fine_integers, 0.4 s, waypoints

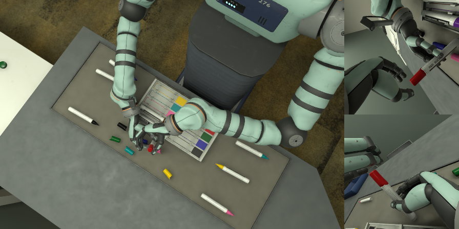R 515 -48 885, -3 99 -16, 94 -2 -33, 10, tips 13 25 105, 18 49 105, 3 48 106. L 543 -41 968, 82 15 -55, -16 99 3, 28, tips 13 -19 105, 18 -60 105, 4 -59 105. Base. Camera 560 63 1893, -16 -10 -98, -54 84 0
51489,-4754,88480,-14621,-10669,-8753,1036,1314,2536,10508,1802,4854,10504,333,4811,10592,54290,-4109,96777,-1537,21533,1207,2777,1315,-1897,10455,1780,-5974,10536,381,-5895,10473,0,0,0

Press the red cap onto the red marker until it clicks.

51432,-4829,88419,-14624,-10672,-8746,0,1315,3944,10107,1697,4127,10249,386,4219,10350,54266,-5649,96177,-1401,21782,1245,2976,1302,-1865,10453,1778,-6100,10532,382,-6020,10556,-8,-2,0
